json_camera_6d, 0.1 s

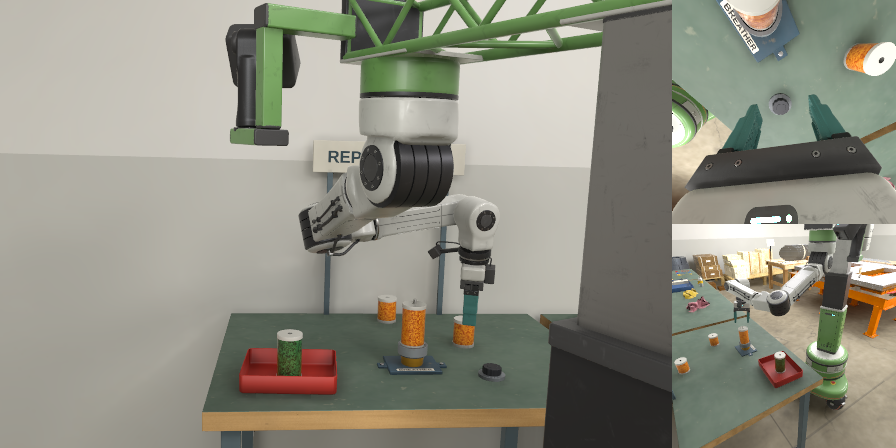R 300 199 1350, -1 96 27, 26 -26 93, 66. Base. Camera 1376, 3 -99 -15
{"arm": {"position": [0.300, 0.199, 1.350], "rotation": [-0.965, -0.077, 0.249, 0.261, -0.262, 0.929], "gripper": 0.066}, "base": [0.000, 0.000, 0.000]}

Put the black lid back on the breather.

{"arm": {"position": [0.331, 0.238, 1.346], "rotation": [-0.989, 0.011, -0.149, -0.148, -0.211, 0.966], "gripper": 0.066}, "base": [0.000, 0.000, 0.000]}
